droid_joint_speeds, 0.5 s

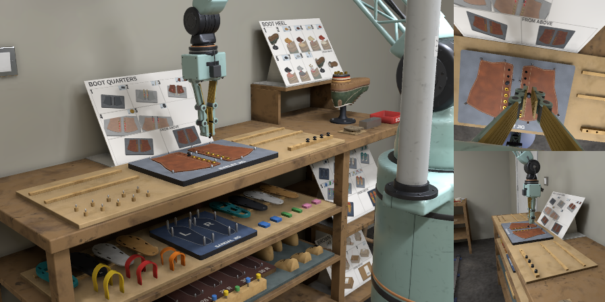R joints 4 42 102 -1 37 -2, 806 -54 107, -1 -1 -100, -1 -100 1, 11. Torso joints 161. Camera -433 1061 477, 69 -67 -26, -70 -71 -2

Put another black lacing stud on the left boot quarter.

[-0.17, 0.13, -0.14, 0.00, 0.01, 0.17, 0.96, 0.000]
